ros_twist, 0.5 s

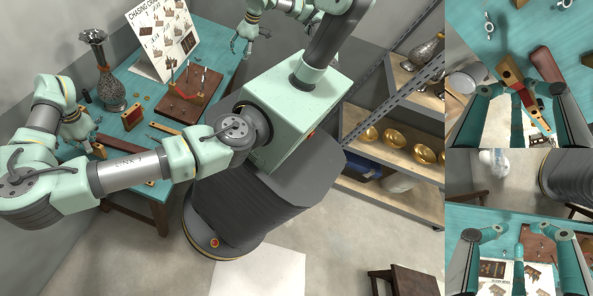R 404 -303 956, 2 -1 -100, -5 100 -1, 41, tips 0 -29 146, 25 15 146, -25 14 146. L 426 425 858, 0 0 -100, 39 -92 0, 10, tips 0 17 146, 6 -9 142, -6 -9 142. Base. Camera -83 478 1522, 27 -50 -83, -71 -68 18

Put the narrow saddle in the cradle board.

right_twist: {linear: {x: 0.000, y: 0.000, z: 0.000}, angular: {x: 0.00, y: 0.00, z: 0.00}}
right_gripper: {position: 0.042}
right_thumb: {thumb_x: 0.000, thumb_y: 0.000, thumb_z: 0.000}
right_index: {index_x: 0.000, index_y: 0.000, index_z: 0.000}
right_middle: {middle_x: 0.000, middle_y: 0.000, middle_z: 0.000}
left_twist: {linear: {x: -0.072, y: -0.106, z: 0.136}, angular: {x: -0.02, y: 0.00, z: 0.00}}
left_gripper: {position: 0.000}
left_thumb: {thumb_x: 0.000, thumb_y: 0.000, thumb_z: 0.000}
left_index: {index_x: 0.000, index_y: 0.000, index_z: 0.000}
left_middle: {middle_x: 0.000, middle_y: 0.000, middle_z: 0.000}
cmd_vel: {linear: {x: 0.000, y: 0.000}, angular: {z: 0.000}}
